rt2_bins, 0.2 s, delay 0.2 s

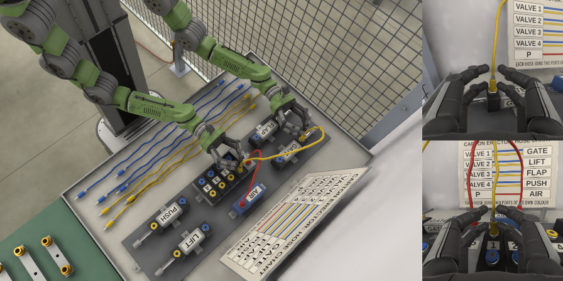R 663 44 107, 100 6 4, 6 -100 0, 13, tips 18 -15 146, 18 14 146, -18 16 147, -18 -16 146. L 725 301 106, 98 -19 1, -19 -98 0, 13, tips 19 16 146, 18 -14 146, -18 -15 146, -18 16 146. Base. Camera 881 -294 1159, -29 28 -91, 67 74 1

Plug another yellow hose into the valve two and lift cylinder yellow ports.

0 117 128 131 112 119 150 214 128 129 128 128 127 128 128 128 128 128 129 128 111 129 131 138 129 120 214 128 127 128 128 129 128 128 128 128 128 127 128 128 128 128
